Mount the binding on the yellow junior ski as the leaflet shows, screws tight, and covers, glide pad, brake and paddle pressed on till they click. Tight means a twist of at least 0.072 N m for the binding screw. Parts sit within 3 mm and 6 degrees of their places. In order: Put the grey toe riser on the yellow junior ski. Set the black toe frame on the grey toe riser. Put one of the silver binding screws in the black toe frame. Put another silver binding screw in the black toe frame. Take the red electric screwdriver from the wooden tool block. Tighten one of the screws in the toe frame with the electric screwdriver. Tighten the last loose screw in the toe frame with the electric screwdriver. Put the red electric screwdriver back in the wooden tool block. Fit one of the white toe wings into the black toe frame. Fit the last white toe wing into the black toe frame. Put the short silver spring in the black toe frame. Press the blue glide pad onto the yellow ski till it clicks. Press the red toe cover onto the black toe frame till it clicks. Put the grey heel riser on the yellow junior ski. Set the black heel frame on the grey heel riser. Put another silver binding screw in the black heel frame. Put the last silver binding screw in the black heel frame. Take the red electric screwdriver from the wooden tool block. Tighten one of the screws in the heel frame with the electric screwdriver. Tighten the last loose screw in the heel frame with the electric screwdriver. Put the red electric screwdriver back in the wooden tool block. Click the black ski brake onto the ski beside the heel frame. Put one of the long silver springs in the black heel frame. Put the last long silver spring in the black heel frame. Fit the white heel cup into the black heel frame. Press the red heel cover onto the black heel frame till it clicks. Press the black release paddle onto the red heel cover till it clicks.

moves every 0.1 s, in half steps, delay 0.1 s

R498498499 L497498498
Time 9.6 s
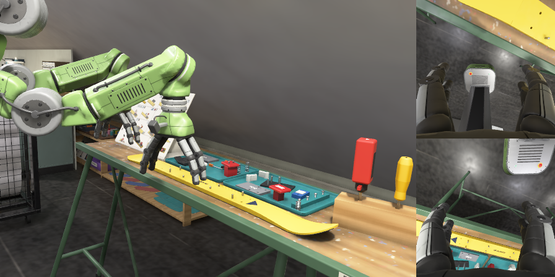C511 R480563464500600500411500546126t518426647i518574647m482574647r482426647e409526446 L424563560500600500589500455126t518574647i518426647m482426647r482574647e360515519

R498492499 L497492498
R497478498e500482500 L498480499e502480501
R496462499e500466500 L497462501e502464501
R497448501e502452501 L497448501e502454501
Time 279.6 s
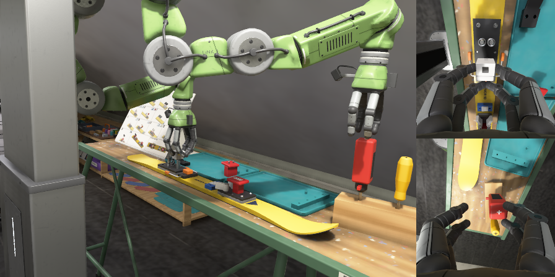C511 R591532461497600500556501583061t518462646i518539646m482539646r482461646e519490452 L480572553501600501576499565027t518521646i518478646m482496646r482506646e410525523

L496504499494500499500
L496508501493502495500
L496510501
L496510501
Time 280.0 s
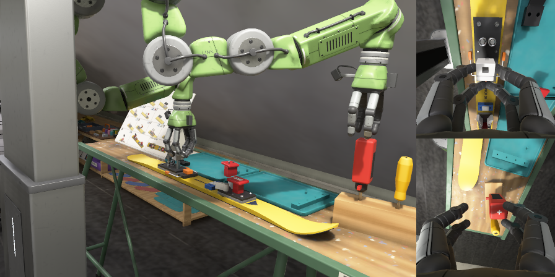C511 R591532461498600500556501583061t518462646i518539646m482539646r482461646e519490452 L480573552502600497577500564027t518521646i518478646m482496646r482506646e410526523

L496510499
L496514499
L498518500
L498498502
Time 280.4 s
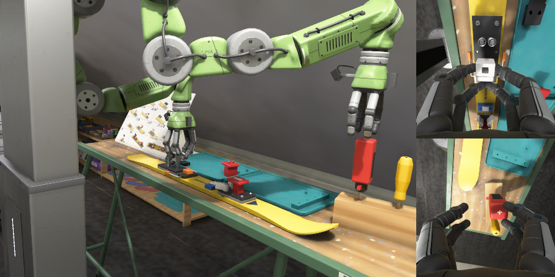C511 R591532460498600500556501583061t518462646i518539646m482539646r482461646e519490452 L480574553503600497577500564026t518520646i518478646m482496646r482506646e409526523

hold
hold
hold
hold
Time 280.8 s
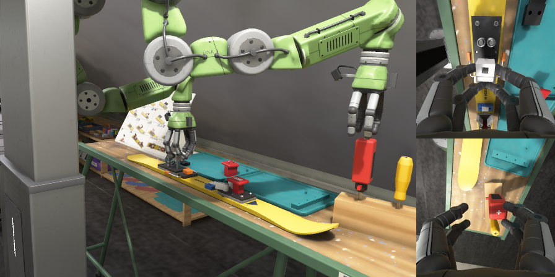C511 R592532461497600500556501583061t518462646i518539646m482539646r482461646e519491452 L480574553502600497577500564027t518521646i518478646m482496646r482506646e410526523

hold
L496500499
L496504499
L498506500
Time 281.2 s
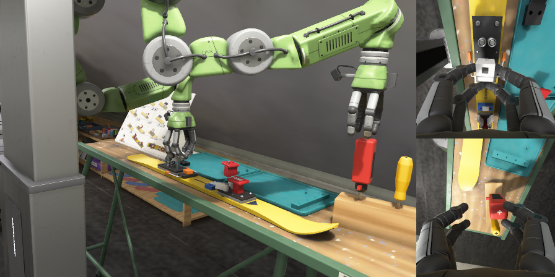C511 R591532461498600500556501583061t518462646i518539646m482539646r482461646e519490452 L480574553502600497577500564027t518521646i518478646m482496646r482506646e410526523

L498506500
L496508499
hold
L496502499
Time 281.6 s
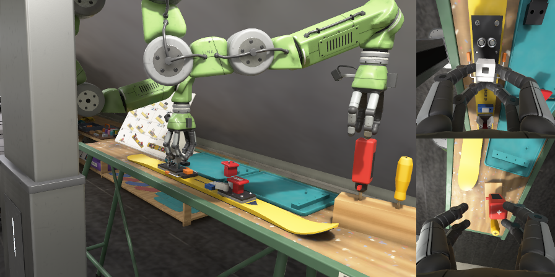C511 R591532461497600500556501583061t518462646i518539646m482539646r482461646e519490452 L480576553502600497577500564027t518521646i518478646m482496646r482506646e409527523

L496504499
L496506499
L496508499
L496506499
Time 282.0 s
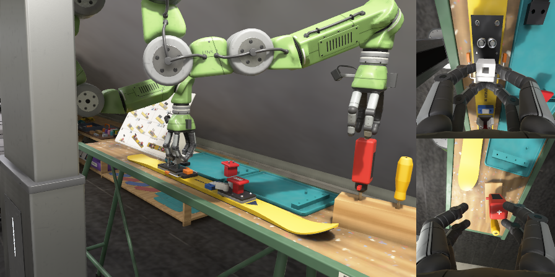C511 R591532461498600500556501583061t518462646i518539646m482539646r482461646e519490452 L480577553502600497577500564026t518521647i518479646m482496646r482506646e409527522

L496506499
L496506499
hold
L496504499
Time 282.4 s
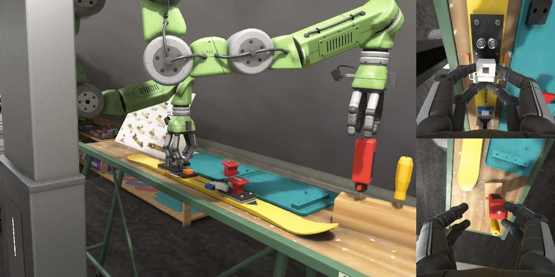C511 R591532461498600500556501583061t518462646i518539646m482539646r482461646e519490452 L480578553502600497577500564026t518522647i518479646m482496646r482506646e409527522

L496506499
L496506499
L496504499
L496504499i500519494
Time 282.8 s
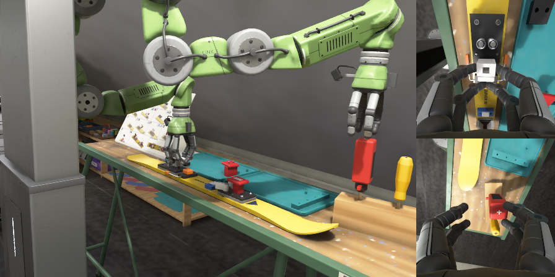C511 R591532461497600500556501583061t518462646i518539646m482539646r482461646e519490452 L480579553502600497577500564026t518522647i518479646m482496646r482506646e409528522

hold
L496504499
hold
L496504499
